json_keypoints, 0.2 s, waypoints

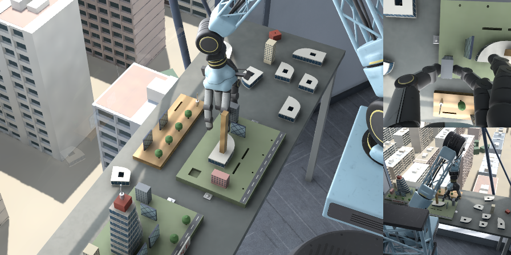R 566 -152 87, -25 -5 -97, 5 100 -7, 19, tips 0 -23 175, 30 95 176, 0 20 178, -30 95 176. Base. Camera 99 1195 1466, 28 -63 -72, -91 -41 0
{"arm": {"points": [595.7, -146.1, 202.7, 565.3, -172.0, 87.8, 567.3, -132.7, 85.2], "thumb": [0.0, -22.6, 175.5], "index": [30.3, 94.6, 176.3], "middle": [0.0, 20.1, 178.0], "ring": [-30.3, 94.8, 176.0]}, "base": [0.0, 0.0, 0.000]}

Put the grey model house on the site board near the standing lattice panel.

{"arm": {"points": [596.0, -147.0, 197.6, 565.7, -164.5, 82.1, 567.0, -140.1, 80.7], "thumb": [0.0, -16.6, 173.4], "index": [30.3, 94.3, 176.4], "middle": [0.0, 8.0, 173.9], "ring": [-30.3, 94.5, 176.1]}}
